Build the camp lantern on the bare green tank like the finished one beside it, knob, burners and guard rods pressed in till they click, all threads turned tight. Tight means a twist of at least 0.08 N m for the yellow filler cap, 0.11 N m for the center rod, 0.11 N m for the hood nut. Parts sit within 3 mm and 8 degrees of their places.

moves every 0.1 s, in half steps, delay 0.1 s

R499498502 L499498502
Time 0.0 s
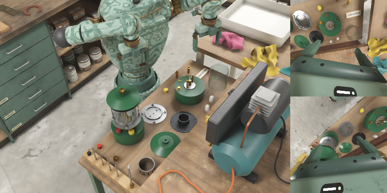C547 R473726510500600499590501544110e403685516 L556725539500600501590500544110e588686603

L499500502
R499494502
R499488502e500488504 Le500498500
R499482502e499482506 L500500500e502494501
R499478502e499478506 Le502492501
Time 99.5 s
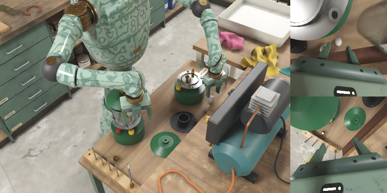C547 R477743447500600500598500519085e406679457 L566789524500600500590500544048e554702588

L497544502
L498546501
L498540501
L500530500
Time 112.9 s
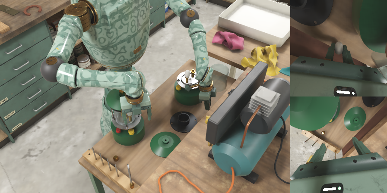C547 R477743447500600500598500519085e406679457 L559793508515599495533500594024e539706574

L492368519501512502500
L485368529501526502500e566406548
L479372541501546502500
L471378555501564502500
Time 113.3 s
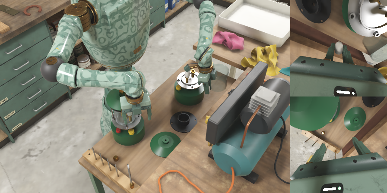C547 R477743447500600500598500519085e406679457 L557767512515599492545500589024e555688582

L465386567501576502500
L462396576503580500500
L459418581503586500500
L456444581503588500500
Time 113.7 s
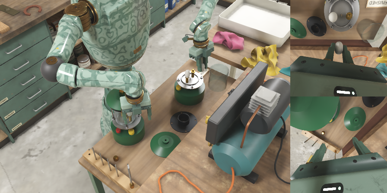C547 R477743447500600500598500519085e406679457 L550744526509599486585500553024e566674599

L461486575502580499500
L470528560502564499500
L482564536501536502500
L492580513501514502500
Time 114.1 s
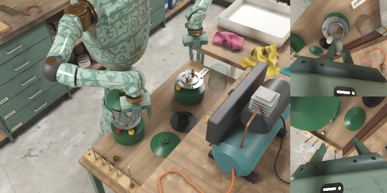C547 R477743447500600500598500519085e406679457 L543744540501599484600500504024e570674614

L498568501
L500546500
L500522503
hold
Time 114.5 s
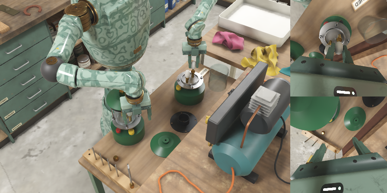C547 R477743447500600500598500519085e406679457 L543757540500599485600500501024e570684614

hold
hold
hold
L500498500
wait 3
L500500500
L500502500
L498506501
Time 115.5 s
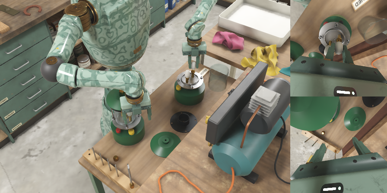C547 R477743447500600500598500519085e406679457 L543757541500599484600500501024e570684614

L498508501
L500510500
L500512500
L500512500
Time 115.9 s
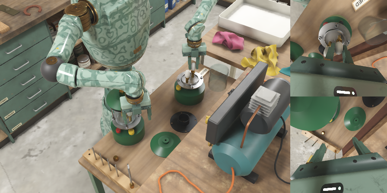C547 R477743447500600500598500519085e406679457 L543759540500599484600500501024e569685614

L501510502
L500510503
L498510501
hold
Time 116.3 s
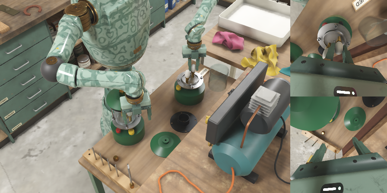C547 R477743447500600500598500519085e406679457 L543761541500599484600500501024e569687614

hold
L500500500
hold
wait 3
R496498481500506500494 L500500500500500500511
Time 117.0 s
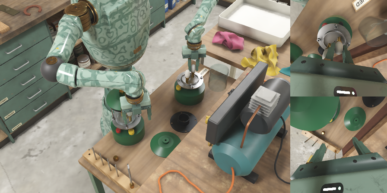C547 R477743447500600500598500519085e406679457 L543762541500599484600500501024e569687614

R491496454500512500481 L500496500
R486494425500520500500 L500476500
R482492403500526500487 L500450500
R478492391500530500500 L502416506
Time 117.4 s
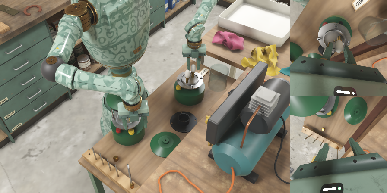C547 R475742435500600500600500508054e406679457 L543758541500599484600500501035e569686614

R477492387500530500487 L506394515
R477492384497530500500 L520392540503500500500
R480494390497530500494 L535406569507500500500
R484506412497524500500 L548434594510500500500
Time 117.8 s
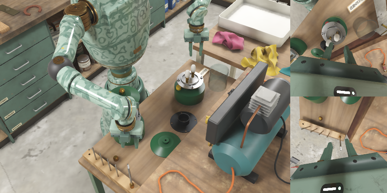C547 R470741411500600501599500486034e413678457 L546738546500599485600500502035e571674620

R489518436497518500500 L558460609513500500500
R493528465 L563478616514500502500
R498528487 L563486616513500500500
R499518498 L556490608513500500500
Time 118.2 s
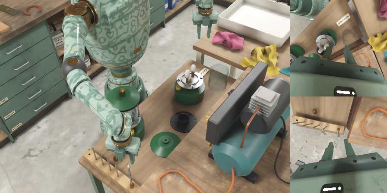C547 R468745400500600501597500476034e425681457 L558730568500600493600500501035e570668641

L547492592510500500500
L535496566507500500500
L524498545507500500500
L513500523
